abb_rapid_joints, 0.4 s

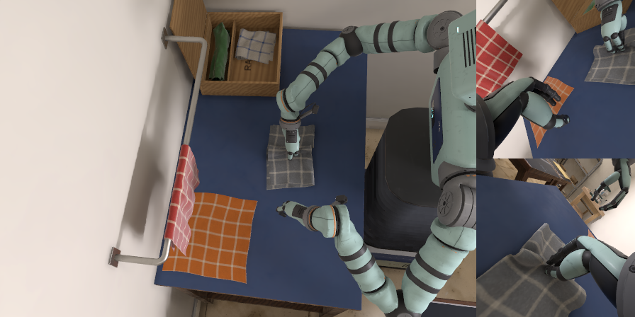R joints 56 31 -51 89 100 -77 -19, 465 -5 27, 0 0 -100, -6 100 0, 0, tips 13 31 105, 19 43 106, 3 43 105. L joints 22 48 -9 132 73 -99 55, 449 231 132, 8 -3 -100, -94 34 -8, 30, tips 13 -18 104, 18 -61 105, 3 -61 105. Torso joints 227. Base. Camera 453 565 1364, 13 -37 -92, -99 -12 -9
T_ROB_R: MoveAbsJ [55.6,30.7,-51.4,88.7,99.7,-76.8,-18.7], vmax, fine, tool0;
T_ROB_R: g_MoveTo 0.0;
T_ROB_R: Set_thumb [12.9,30.6,104.8];
T_ROB_R: Set_index [18.8,42.6,105.6];
T_ROB_R: Set_middle [3.1,42.9,105.4];
T_ROB_L: MoveAbsJ [21.9,48.1,-9.0,131.6,72.7,-99.2,54.9], vmax, fine, tool0;
T_ROB_L: g_MoveTo 29.8;
T_ROB_L: Set_thumb [12.6,-18.2,104.5];
T_ROB_L: Set_index [17.6,-60.6,105.5];
T_ROB_L: Set_middle [3.1,-60.6,105.2];
Set_torso [226.6];
Set_base [0.0,0.0,0.0];

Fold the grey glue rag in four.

T_ROB_R: MoveAbsJ [58.1,32.5,-51.1,91.5,102.3,-78.7,-14.8], vmax, fine, tool0;
T_ROB_R: Set_thumb [14.6,46.4,98.9];
T_ROB_R: Set_index [16.6,31.3,100.7];
T_ROB_R: Set_middle [3.6,37.8,102.7];
T_ROB_L: Set_thumb [12.7,-17.4,104.3];
T_ROB_L: Set_index [17.8,-61.5,105.5];
